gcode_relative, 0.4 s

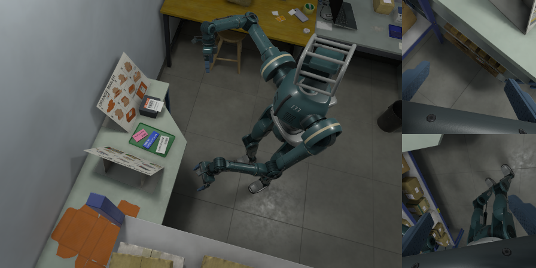R 355 -407 417, 6 40 -91, -55 -75 -37, 110. L 631 103 152, 50 -9 -86, -19 -98 -1, 110. Base. Camera 869 499 1671, -22 -38 -90, -92 39 5

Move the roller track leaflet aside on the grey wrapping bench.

T1 G91 G1 X37.0 Y36.7 Z-57.5 A10.9 B10.7 C-7.9 S110.0
